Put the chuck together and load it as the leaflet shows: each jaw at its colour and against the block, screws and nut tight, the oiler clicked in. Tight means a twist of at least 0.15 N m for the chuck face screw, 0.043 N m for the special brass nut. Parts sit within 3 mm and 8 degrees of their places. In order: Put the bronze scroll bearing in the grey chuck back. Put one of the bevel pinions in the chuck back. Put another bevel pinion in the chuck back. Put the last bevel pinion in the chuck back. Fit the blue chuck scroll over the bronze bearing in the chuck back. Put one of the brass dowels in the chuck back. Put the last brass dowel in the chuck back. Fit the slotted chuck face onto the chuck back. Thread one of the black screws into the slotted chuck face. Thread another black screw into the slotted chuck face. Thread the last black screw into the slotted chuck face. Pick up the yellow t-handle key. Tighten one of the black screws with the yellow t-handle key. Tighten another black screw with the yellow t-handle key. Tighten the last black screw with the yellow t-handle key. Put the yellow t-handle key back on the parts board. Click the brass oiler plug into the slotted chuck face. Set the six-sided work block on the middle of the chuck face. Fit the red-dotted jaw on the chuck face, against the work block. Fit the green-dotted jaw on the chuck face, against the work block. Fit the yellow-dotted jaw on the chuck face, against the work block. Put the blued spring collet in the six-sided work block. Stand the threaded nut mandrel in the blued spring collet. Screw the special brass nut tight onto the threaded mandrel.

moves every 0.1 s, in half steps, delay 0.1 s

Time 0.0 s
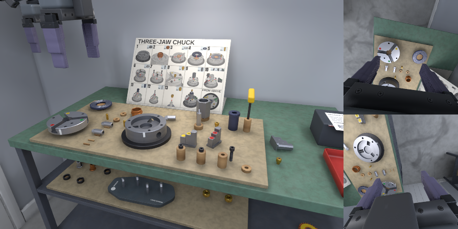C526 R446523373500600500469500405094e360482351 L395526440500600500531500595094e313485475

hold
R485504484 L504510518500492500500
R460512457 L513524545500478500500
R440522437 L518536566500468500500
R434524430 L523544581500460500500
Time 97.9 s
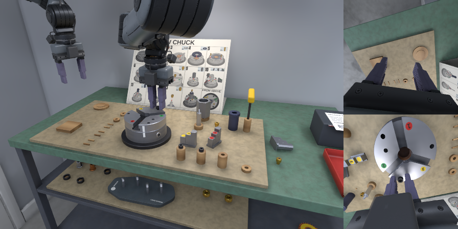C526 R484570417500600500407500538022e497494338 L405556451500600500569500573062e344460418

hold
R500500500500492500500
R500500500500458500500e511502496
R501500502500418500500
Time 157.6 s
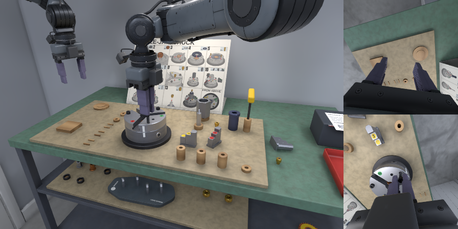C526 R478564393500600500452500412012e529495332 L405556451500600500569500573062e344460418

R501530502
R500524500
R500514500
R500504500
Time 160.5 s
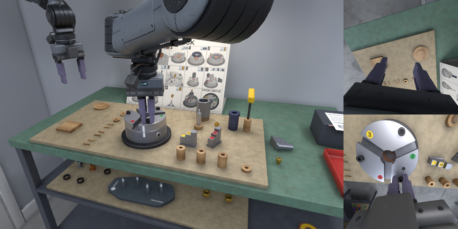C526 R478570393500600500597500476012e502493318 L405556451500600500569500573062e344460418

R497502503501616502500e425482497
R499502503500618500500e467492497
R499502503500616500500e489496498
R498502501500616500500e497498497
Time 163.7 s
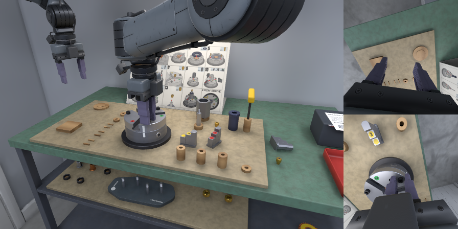C526 R478571393501600500466500406021e517495319 L405556451500600500569500573062e344460418

R500498500499386503500
R498500501500386500500
R500500500500386500500
R500500500499386503500
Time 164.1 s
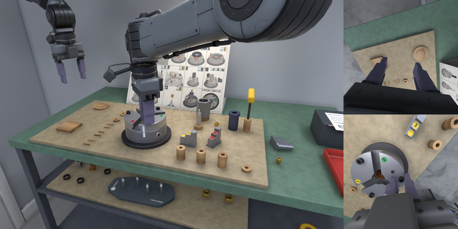C526 R478571393501600500551500414021e524495319 L405556451500600500569500573062e344460418

R500500500499386503500
R500500500500386500500
R501500502500386500500
R500500500500386500500e516500526
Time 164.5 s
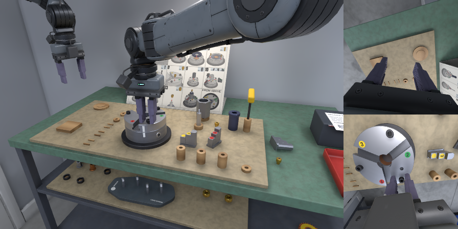C526 R478571393500600500600500496021e529494322 L405556451500600500569500573062e344460418

R500500500500388500500
R500500500498388501500
R497500499498386501500
R498500501500386500500
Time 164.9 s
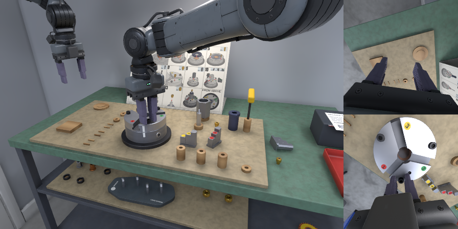C526 R478571393500600500575500567021e532494327 L405556451500600500569500573062e344460418

R503502501500386500500e524496555
R500500500498386501500
R498500501498386501500
R497500499500386500500
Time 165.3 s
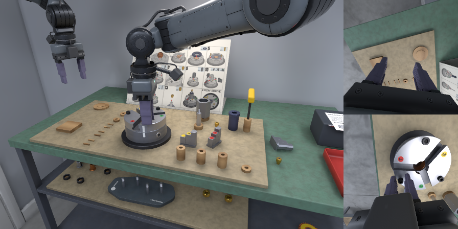C526 R478571393500600500485500599021e539493343 L405556451500600500569500573062e344460418

R502500499500388500500
R502500499499388498500
R498500501500386500500
R498500501498386501500
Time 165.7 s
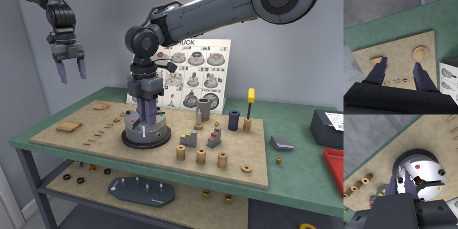C526 R478571393501600501420500561021e544489354 L405556451500600500569500573062e344460418

R502500499498386501500
R500500500500386500500
R498500501500386500500
R498500501500386500500
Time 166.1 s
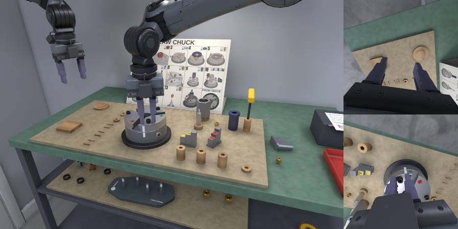C526 R478571393500600501406500467021e548481373 L405556451500600500569500573062e344460418

R500500500500388500500e502470548
R500500500498392501500
R498498501498404501500
R501498502500442500500
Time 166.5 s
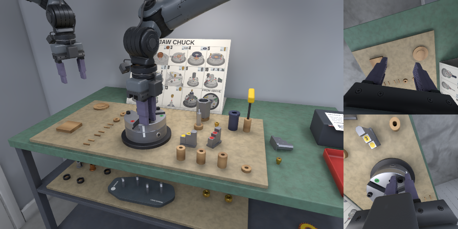C526 R478571393500600500462500407021e548474383 L405556451500600500569500573062e344460418

R501500497500480500479
hold
R498500501500502500500
hold
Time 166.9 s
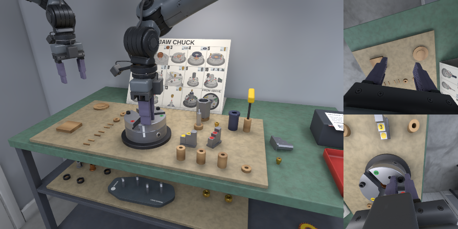C526 R478571393500600500478500402021e548473384 L405556451500600500569500573062e344460418

R500500500
R500500500
R500500500500504500500
R500500500500528500500
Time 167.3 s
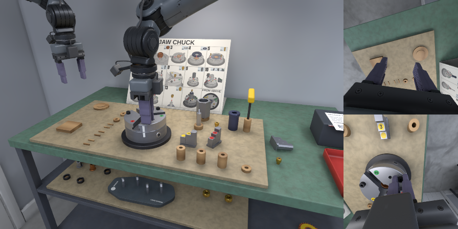C526 R478571393500600500477500403012e548473384 L405556451500600500569500573062e344460418

R500500500500556500500
R500500500500582500500
R500500500500602500500
R499500498500610500500
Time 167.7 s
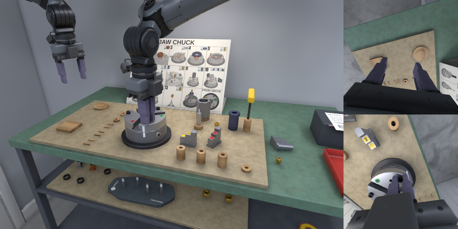C526 R478571394500600500426500432012e548478377 L405556451500600500569500573062e344460418

R499500498500612500500e496536440
R497500497501612502500
R497500497501612502500
R497500497498612501500
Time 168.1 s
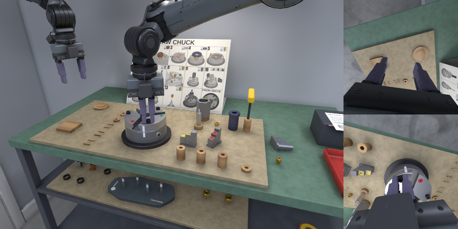C526 R478571394500600501400500501012e548484367 L405556451500600500569500573062e344460418

R495500498499612503500
R495500498501614502500
R493500498501614502500e468526426
R493500498499612503500
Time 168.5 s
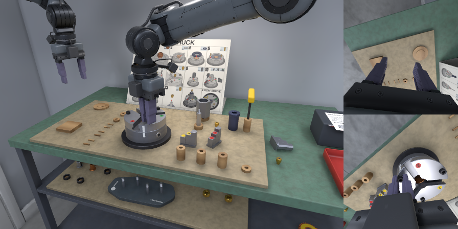C526 R479571393501600500444500583012e542491349 L405556451500600500569500573062e344460418

R491500499499612503500
R491500499501612502500
R492500501501614502500
R492500501501612502500
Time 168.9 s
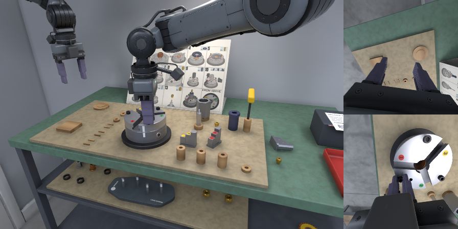C526 R479571393501600500527500596012e535494335 L405556451500600500569500573062e344460418

R492500503501612502500
R492502503501612504500
R493502505501614504500
R493502505501614502500
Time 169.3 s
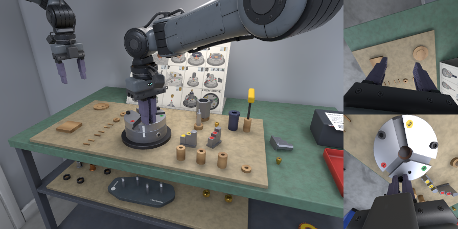C526 R479571393501600500591500542012e531494325 L405556451500600500569500573062e344460418

R495502504501612502500
R496502506503612501500
R496502506503614501500
R498502505501614502500
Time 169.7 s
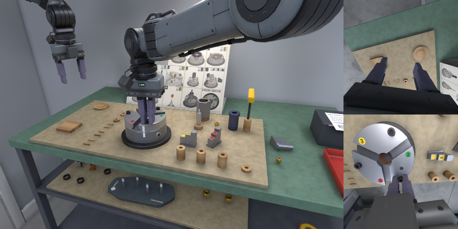C526 R478571393500600499591499459012e527494320 L405556451500600500569500573062e344460418

R498502505501612502500
R499502504502612499500
R499502504502614499500
R501502504502614499500
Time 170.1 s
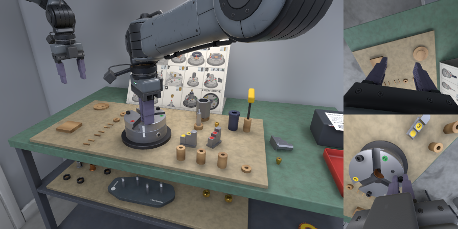C526 R478571393500600499538499408012e523494319 L404556451500600500569500573062e344460418

R501502502502612499500e469500496
R501502502500612500500
R500502500500612500500
R500502500500612500500e450496496
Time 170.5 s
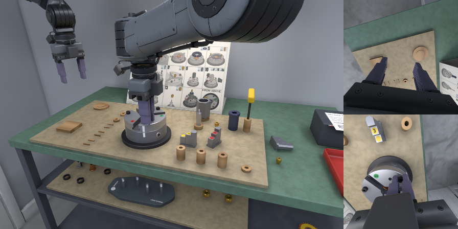C526 R478571394500600500445500416012e513494318 L404556451500600500569500573062e344460418

R499502498500614500500
R499502498500612500500
R499502498500608500500e421486494
R499502496500592500500
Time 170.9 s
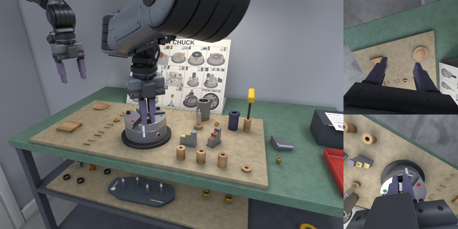C526 R478571394500600500401500486012e499492318 L405556451500600500569500573062e344459418

R499500496500568500500e453488498
R497500497500538500500
hold
hold
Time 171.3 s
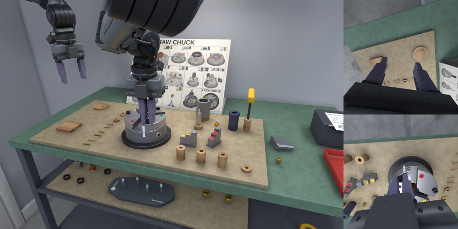C526 R478571394501600500402500520012e492491318 L405556451500600500569500573062e344460418

R496500495498498501510
R496500495498498501509
hold
hold
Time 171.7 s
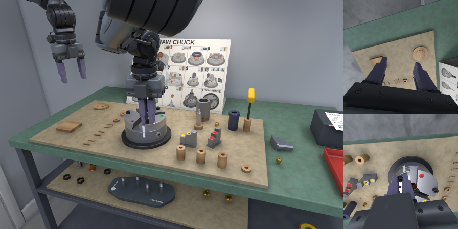C526 R478571394501600500402500520012e492491318 L405556451500600500569500573062e344460418

hold
hold
R501500504500492500500
R501500502500456500500e538512499
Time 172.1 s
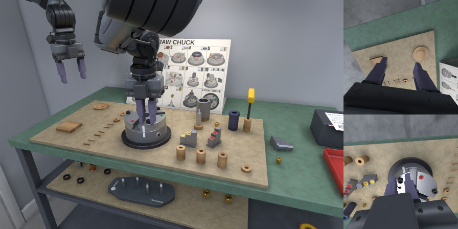C526 R478571393500600500401500517021e493491318 L405556451500600500569500573062e344459418

R501500502500418500500
R501500502500396500500e578516500
R498500501501388502500
R502500499501386502500
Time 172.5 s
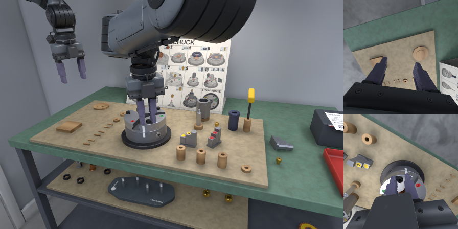C526 R478571393501600500410501456021e504494318 L405556451500600500569500573062e344460418

R498498501501386502500
R498500501500386500500
R500500500500386500500
R500500500499386503500
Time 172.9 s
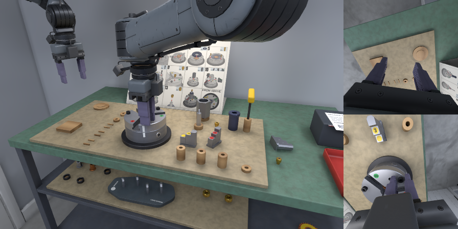C526 R478571393501600500477500403021e517494319 L405556451500600500569500573062e344460418

R498500501499386503500
R498498501501386502500
R500498500500386500500
R502500499500386500500
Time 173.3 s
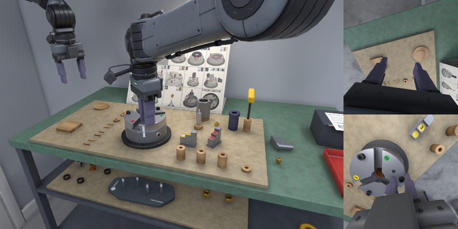C526 R478571393500600500560500420021e524494319 L405556451500600500569500573062e344460418

R501500502500386500500
R500500500498388501500
R498500501498386501500e514502523
R498502501500386500500
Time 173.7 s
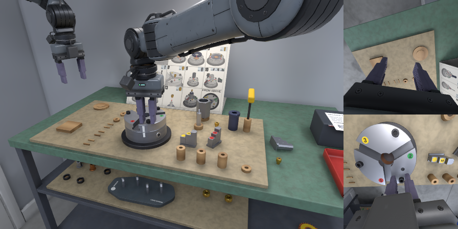C526 R478571393500600500600500507021e530494323 L404556451500600500569500573062e344460418

R502502499500386500500
R499500498498386501500
R498498501498386501500
R498500501498388501500
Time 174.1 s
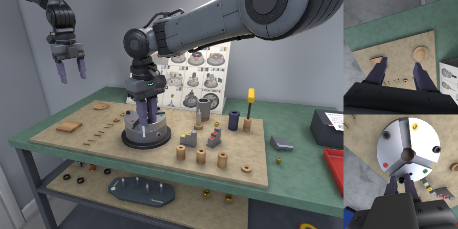C526 R478571393500600500558500581021e534494331 L405556451500600500569500573062e344460418

R500500500500388500500e522496558
R500500500500386500500
R503500501500386500500
R500500500498386501500
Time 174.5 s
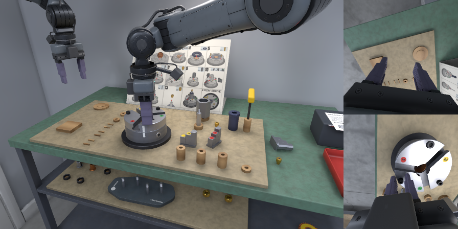C526 R478571393500600501474499597021e540492345 L405556451500600500569500573062e344460418

R500500500497386499500
R498502501499386498500
R498500501500386500500
R500500500498388501500
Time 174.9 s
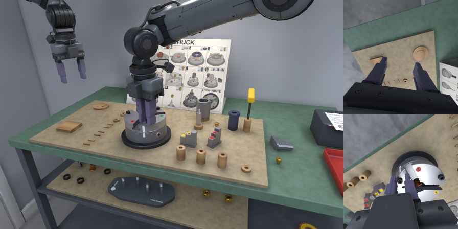C526 R478571393501600501414500551021e544489357 L405556451500600500569500573062e344460418

R500500500498386501500
R500500500500386500500
R500498500500386500500
R500500500498386501500
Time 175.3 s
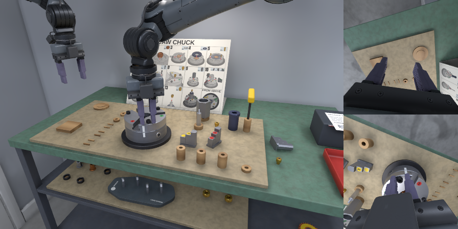C526 R478571393500600501410501457021e548480374 L405556451500600500569500573062e344460418

R498500501498386501500
R500500500500392500500e497470546
R500500500500404500500
R499500498498442501500
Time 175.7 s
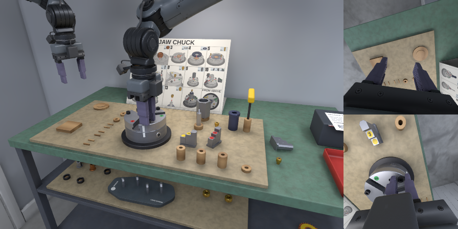C526 R478571393500600500462501408021e548475383 L405556451500600500569500573062e344460418

R498498501500482500479
R502500499500498500500
hold
hold
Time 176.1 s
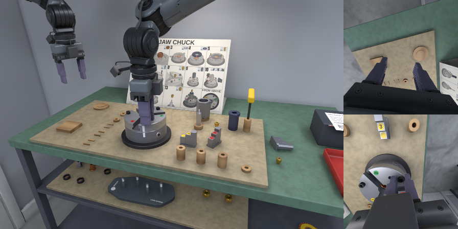C526 R478571393500600500478500402021e547472386 L405556451500600500569500573062e344460418

hold
R500500500
R500500500500506500500
R500500500500528500500
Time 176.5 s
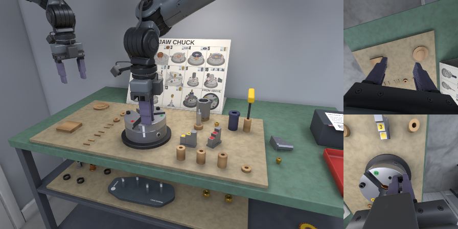C526 R478571393500600500477500403012e547472386 L405556451500600500569500573062e344460418

R500500500500554500500
R498500501500582500500
R498500501500602500500
R497500499500610500500
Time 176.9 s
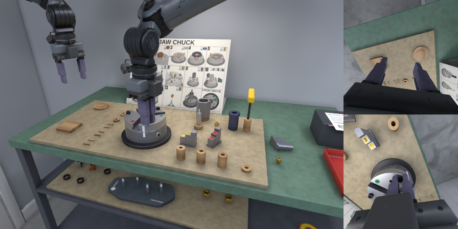C526 R478571393500600500426500432012e548477378 L405556451500600500569500573062e344460418

R497500499501612502500
R497500499501612502500e495534436
R497500497500614500500
R495500498500612500500
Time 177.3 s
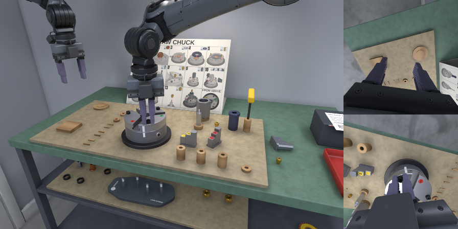C526 R479571394501600500401500512012e547485365 L405556451500600500569500573062e344460418

R495500498501612502500
R495500498501612502500
R493500498499614503500
R493500498499614503500
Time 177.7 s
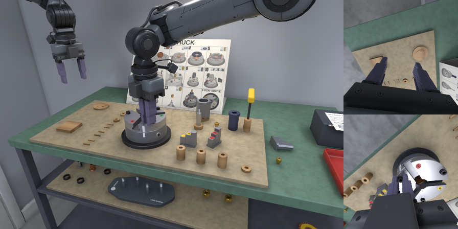C526 R479571393501600500444500583012e543491351 L405556451500600500569500573062e344460418

R493500498501612502500
R494500500501612502500
R492500501501614502500
R492500501501612502500
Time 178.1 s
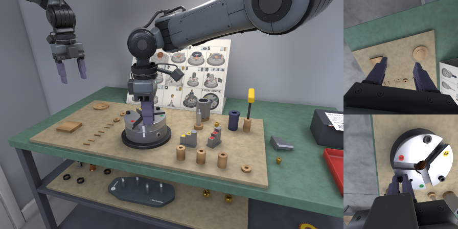C526 R479571393501600500527500596012e536494337 L405556451500600500569500573062e344460418

R492502503501612502500
R492502503501614502500
R492502503501614502500
R495502504501612502500
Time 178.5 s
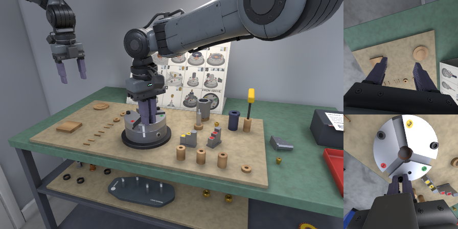C526 R479571393501600499586499552012e532494328 L405556451500600500569500573062e344460418

R495502504503612501500
R495502504503614501500
R498502505503614501500
R498502505501612502500
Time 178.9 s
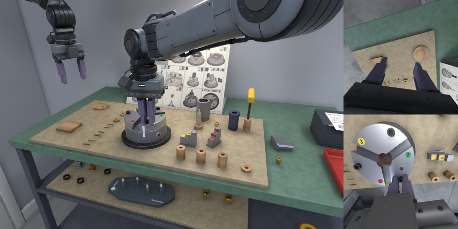C526 R478571393501600499591499459012e528494321 L405556451500600500569500573062e344460418

R498502505501612502500
R499502504503614501500
R499502504502614499500
R499502503502614499500
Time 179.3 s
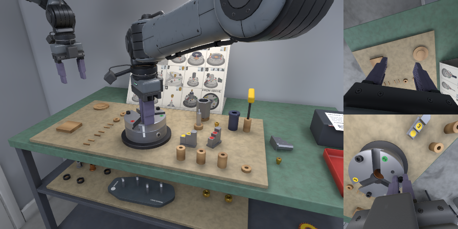C526 R478571393500600499528500404012e522494319 L404556451500600500569500573062e344460418

R501502502502612499500
R501502502500612500500e465500495
R500502500500614500500
R500502500500614500500
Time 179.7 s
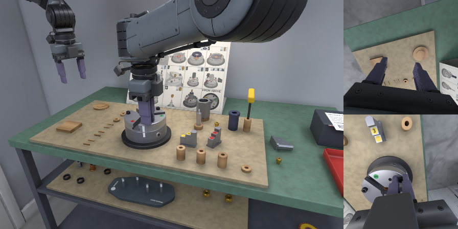C526 R478571393500600500445500417012e514494318 L405556451500600500569500573062e344460418

R500502500500612500500
R499502498500612500500e428492495
R499502498500608500500
R499500496500592500500e429484497
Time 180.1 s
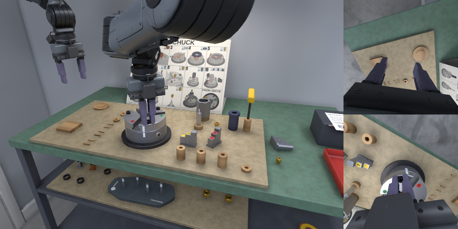C526 R478572394500600500401500486012e500493318 L405556451500600500569500573062e344460418

R497500497500570500500
R497500497500538500500
hold
hold
